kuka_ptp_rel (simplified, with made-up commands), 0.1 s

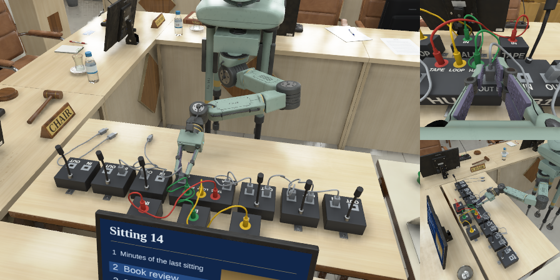R joints -49 99 90 117 155 67 -89, 887 -75 79, 95 -1 -31, 0 -100 2, 22. Torso joints 483. Base. Camera 1695 160 827, -79 -14 -60, -19 98 1

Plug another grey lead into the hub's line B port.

GRIP(31.9)
